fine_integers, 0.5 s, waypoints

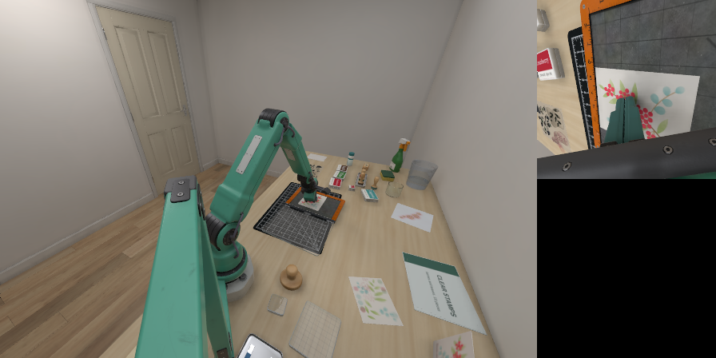R 484 291 29, 49 30 -82, -48 -69 -54, 0. Camera 7 -433 613, 26 83 -49, 96 -30 0
48358,29092,2855,-24705,8685,-5291,0

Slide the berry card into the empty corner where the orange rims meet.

46778,31166,2461,-24804,8177,-5069,500
